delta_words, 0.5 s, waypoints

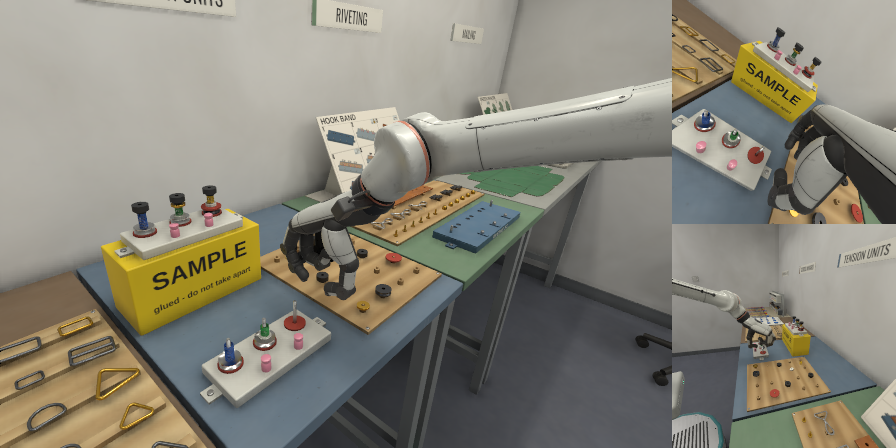R -16 372 535, -2 100 -3, -74 1 67, 24, tips 23 35 154, 24 99 157, 8 62 105, -14 57 94, -30 55 84. Camera 441, 2 42 91, 100 -5 0

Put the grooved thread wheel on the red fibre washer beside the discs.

R right 130 down 23 away 82 tipaway 2 tipright 1 open 1t500500500m500500500r500500500l500500500
